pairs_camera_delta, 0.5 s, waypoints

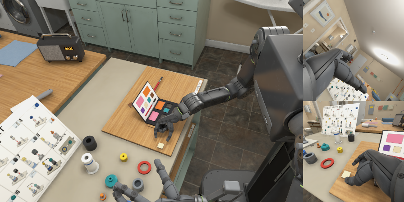R 45 158 950, -19 97 15, -93 -23 30, 25, tips 13 13 104, 13 65 106, 5 36 62, -8 34 56, -18 32 50. L -23 146 428, -63 -61 48, 74 -30 60, 81, tips 13 10 103, 18 -89 104, 3 -89 105, -11 -90 102, -24 -88 86. Base. Camera 862, -7 -67 -73

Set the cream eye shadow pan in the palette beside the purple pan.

R: position x=-3 y=+34 z=+12 rotation rx=+0.1 ry=+0.4 rz=+0.3 grip=-4 thumb thumb_x=+0 thumb_y=+3 thumb_z=+0 index index_x=+0 index_y=-3 index_z=-1 middle middle_x=+1 middle_y=+0 middle_z=+0 ring ring_x=-1 ring_y=+0 ring_z=+0 little little_x=+0 little_y=+0 little_z=+1 | L: position x=+0 y=+0 z=+0 rotation rx=+0.0 ry=+0.0 rz=+0.1 | base forward=+0 left=+0 turn_left=+0.0
